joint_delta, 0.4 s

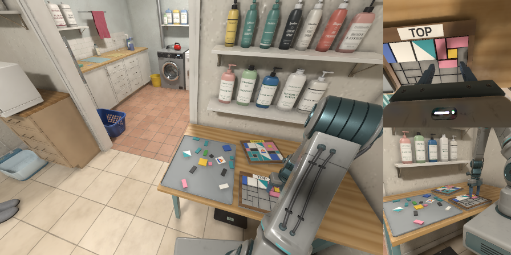R joints 33 33 -4 123 6 24 -30, 395 -251 45, 0 0 -100, -22 -97 0, 62. Torso joints 485. Base. Camera 9 154 749, 78 4 -62, 5 -100 0

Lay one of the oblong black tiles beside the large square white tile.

R408464517535474499525500 B500500500
